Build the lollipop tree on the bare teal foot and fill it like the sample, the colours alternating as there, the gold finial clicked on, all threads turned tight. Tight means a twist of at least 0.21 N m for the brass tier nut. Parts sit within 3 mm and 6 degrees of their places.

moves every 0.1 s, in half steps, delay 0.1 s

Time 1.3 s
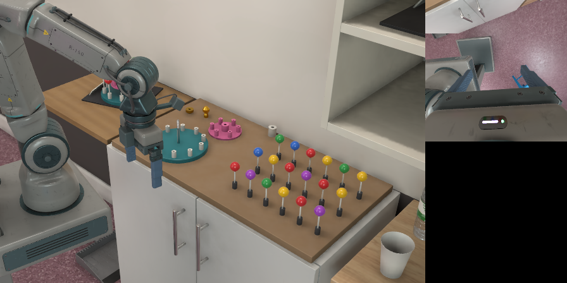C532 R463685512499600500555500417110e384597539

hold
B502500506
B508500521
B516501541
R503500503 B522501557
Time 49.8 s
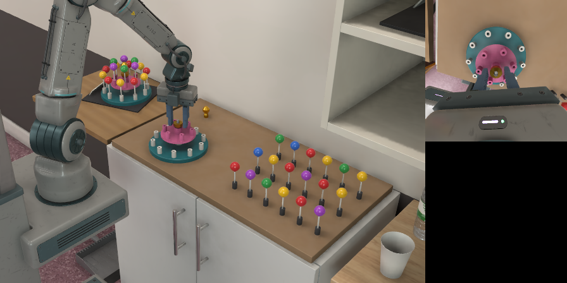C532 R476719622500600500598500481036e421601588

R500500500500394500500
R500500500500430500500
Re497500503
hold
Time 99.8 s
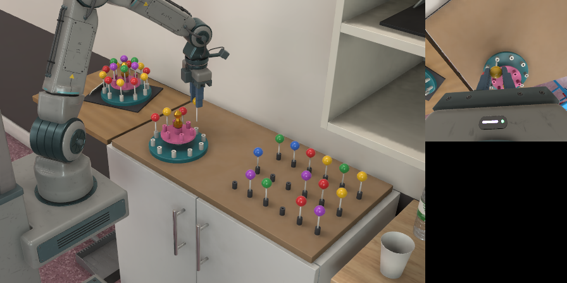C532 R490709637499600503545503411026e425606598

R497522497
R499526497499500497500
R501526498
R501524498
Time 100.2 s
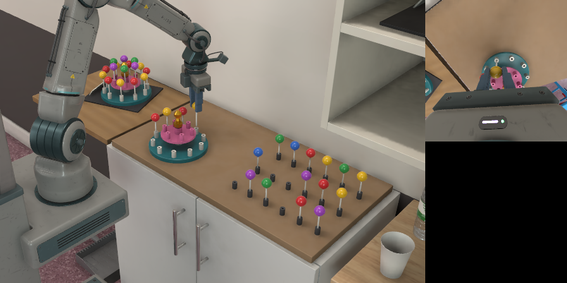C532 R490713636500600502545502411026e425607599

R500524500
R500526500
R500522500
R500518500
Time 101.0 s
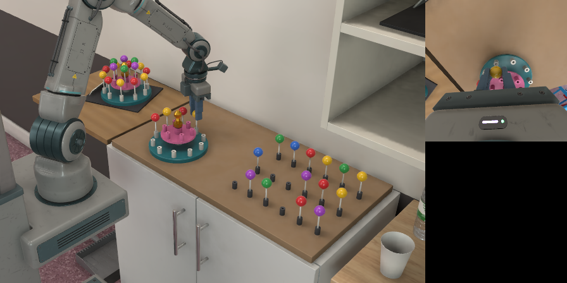C532 R490719636500600502545502411026e427608602

R500502500
hold
R500496500
R500478500
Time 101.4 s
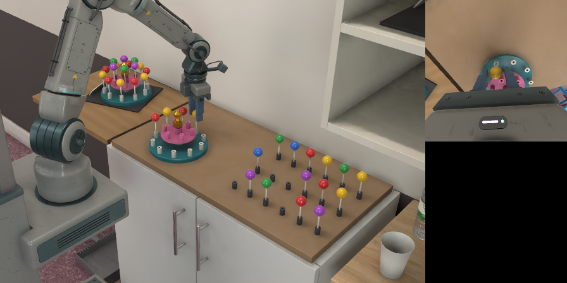C532 R490720636500600502545502411037e427609602

R501454498
R509424493500496500500
R521408487501492498500
R550416469502490496500
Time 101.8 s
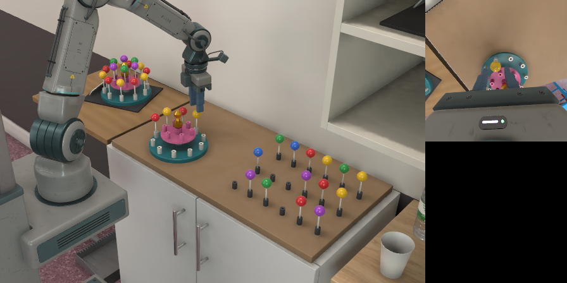C532 R491709636500600502546502411037e425606599

R576444455502488496500
R596478444502488496500e541512505
R602502440502488496500e555522515
R605514439502490496500
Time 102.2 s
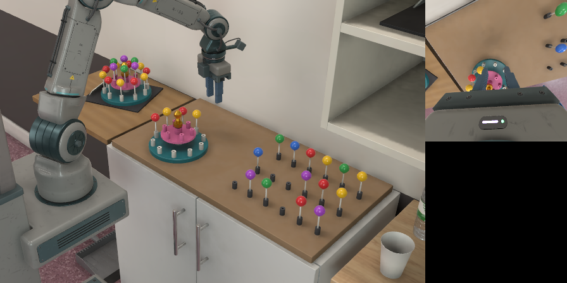C532 R509700625503600504554502416037e431606595

R606518437502490496500
R605520439502490494500
R603520438502488494500
R603518438502488494500
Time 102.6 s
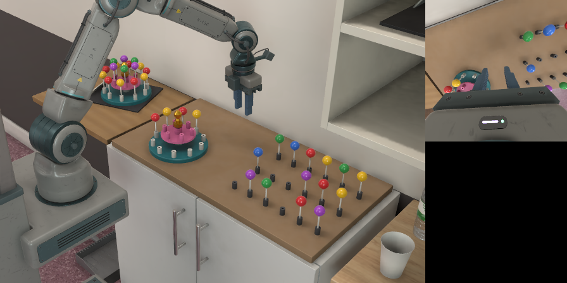C532 R527703614504600506559502419037e442611596

R604518436502488494500
R603518438502490494500
R603518438502490496500
R604520440502488494500
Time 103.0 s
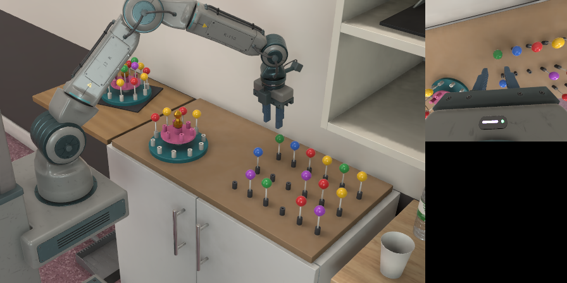C532 R551707600507599508566501425037e463623592

R602524440502488494500e580568471
R591530446502490494500
R576538454502492496500
R547546472502494496500
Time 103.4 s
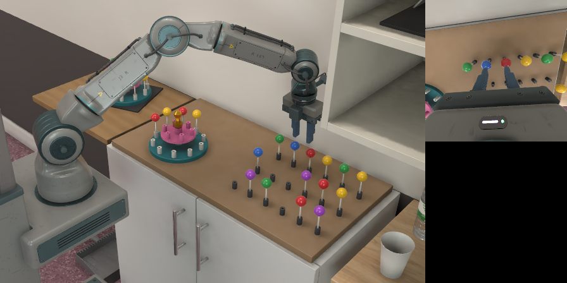C532 R568712590509599509571501430037e475633588

R522550485
R504544500
R501534503
R500520500
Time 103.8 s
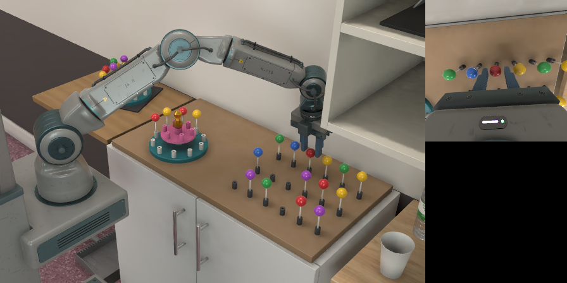C532 R572721588510599510573500431037e481641585

hold
hold
hold
R500500500500500500484
hold
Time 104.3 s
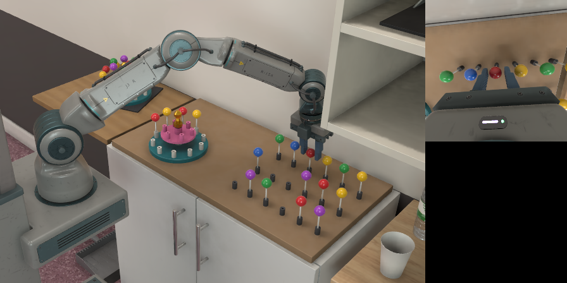C532 R572723587510599510573500431037e482641585

hold
hold
R500490500
R500472500
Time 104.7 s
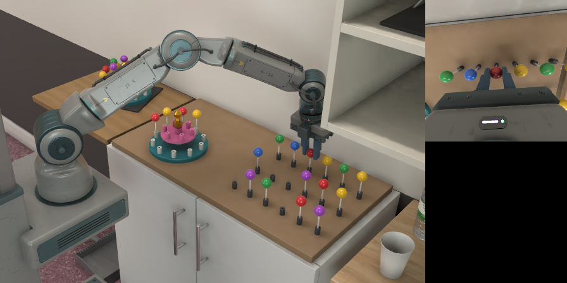C532 R572723587510599510573500431026e482641585

R500444500
R497418501
R487400505
R469394515
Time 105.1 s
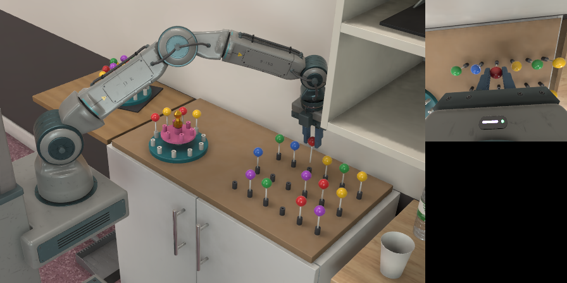C532 R572711588510599510573500431026e480638584

R443410530501498503500
R417440545
R401474553e412426532
R393496556
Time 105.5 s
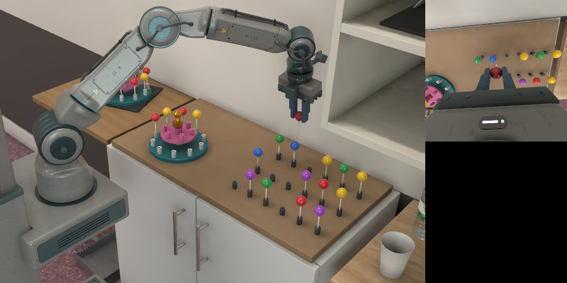C532 R559695594509599511573501432026e469626585

R391508555
R392512554
R393510556501500503500
R392510558
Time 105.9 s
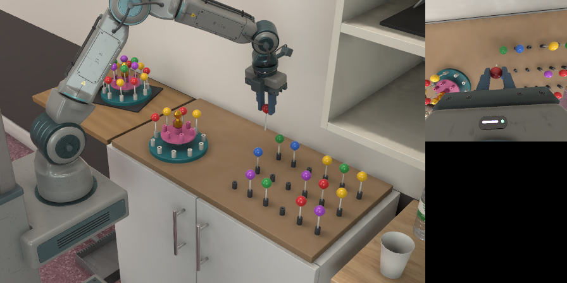C532 R535697607509599511573501432026e447611590

R393510556
R391512555
R393514556502500501500
R395516557
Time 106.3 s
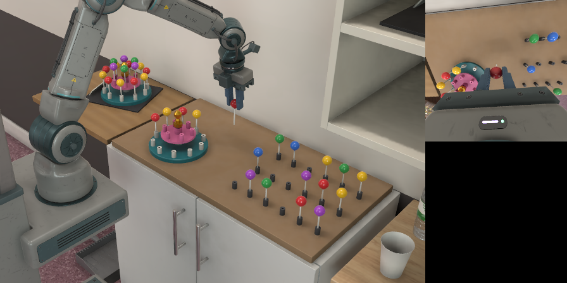C532 R516699617508599511573502432026e436605588

R404522550501500503500
R422532540
R450540526
R477538512
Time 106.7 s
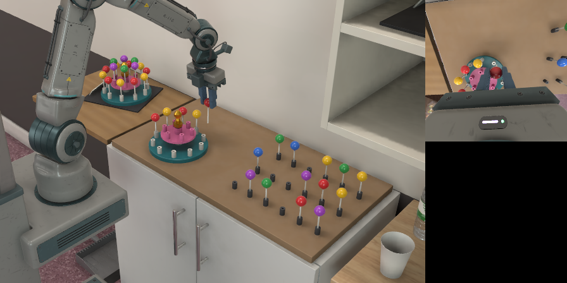C532 R498704626507599512573503432026e426602586

R495528502
hold
hold
hold
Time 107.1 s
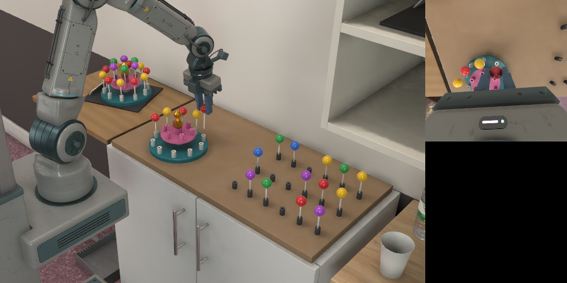C532 R497709627507599512573503432026e426602587

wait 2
R498506499499500497500
R496514498
R496522498499500497500
R498524499
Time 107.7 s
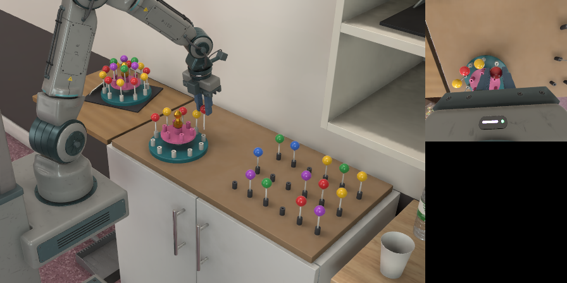C532 R496710626508599511573502432026e426602588

R500524500
R498524499e505506518
R500526500
R500528500
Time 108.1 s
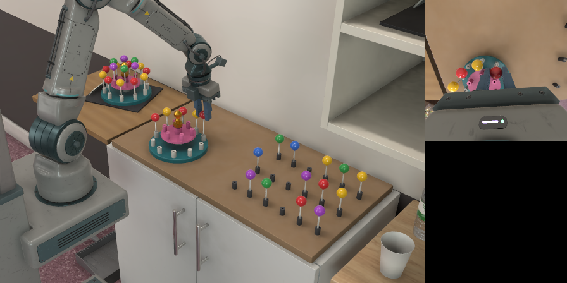C532 R496715626509599511573501432026e428603590

R500524500
R501516498
R500508500
hold
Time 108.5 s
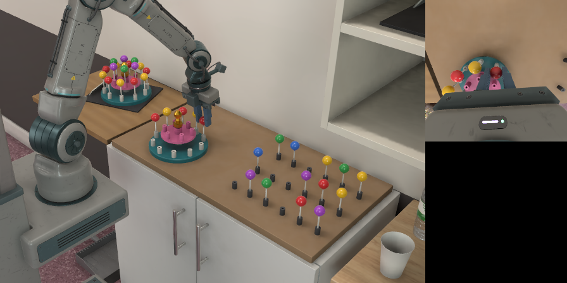C532 R496719626509599511573501432026e429605593

R500504500
hold
hold
R500500500
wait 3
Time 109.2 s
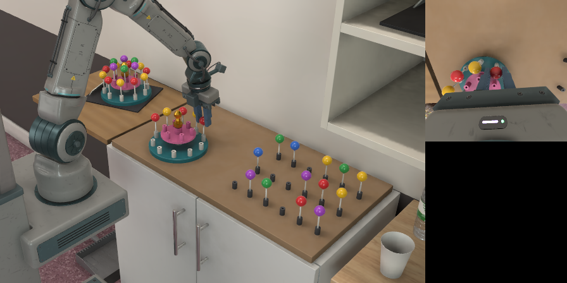C532 R496719626509599511573501432026e429605592

R500500500500500500510
R500502500
hold
R500502500
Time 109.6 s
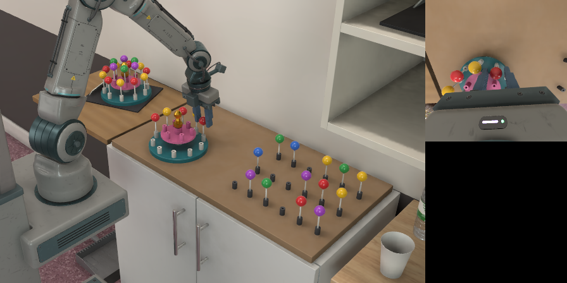C532 R496720626509599511573501432036e429605593

R500494500
R500476500
R503450497
R509422495501500498500
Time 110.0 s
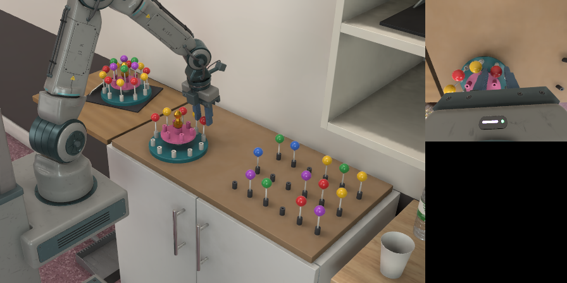C532 R496715626509599511573501432036e427603590

R523412486
R547420472501500498500
R573446457501500498500
R591476450
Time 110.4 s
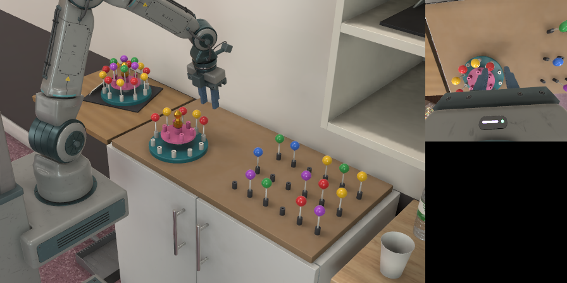C532 R502701623510599512573501432036e425601585

R597500446503500499500
R600514445503500497500
R601518443
R601518443502500496500
